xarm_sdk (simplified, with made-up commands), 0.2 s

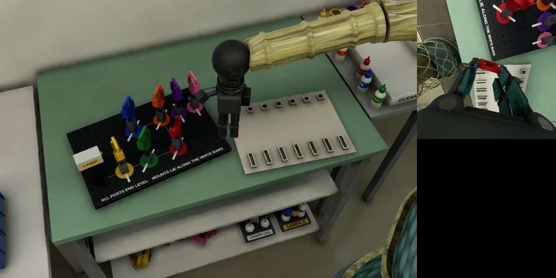R 650 -13 972, 0 -1 -100, 82 -57 0, 40. Camera 82 354 1849, 51 -27 -81, -49 -87 -1
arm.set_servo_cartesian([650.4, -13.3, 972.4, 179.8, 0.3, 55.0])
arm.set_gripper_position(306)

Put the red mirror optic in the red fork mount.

arm.set_servo_cartesian([682.0, 24.6, 990.5, 179.7, 0.3, 50.5])
arm.set_gripper_position(278)
